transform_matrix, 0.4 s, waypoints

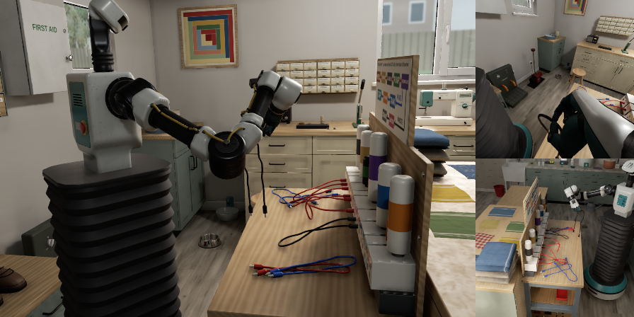R 367 -269 359, -39 32 -86, 63 78 -1, 0, tips 18 36 106, 19 50 108, 7 45 63, -10 43 56, -22 42 51. Base. Camera -487 -1269 593, 61 76 -22, 78 -63 -4
matrix: -0.668 0.631 -0.394 0.367 0.547 0.775 0.315 -0.269 0.505 -0.005 -0.863 0.359; gripper: 0.000; thumb: 0.018 0.036 0.106; index: 0.019 0.050 0.108; middle: 0.007 0.045 0.063; ring: -0.010 0.043 0.056; little: -0.022 0.042 0.051
base: 0.000 0.000 0.000

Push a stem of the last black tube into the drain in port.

matrix: -0.667 0.631 -0.396 0.370 0.547 0.776 0.314 -0.268 0.505 -0.007 -0.863 0.358; thumb: 0.022 0.063 0.085; index: 0.025 0.026 0.085; ring: -0.011 0.042 0.056; little: -0.021 0.042 0.051
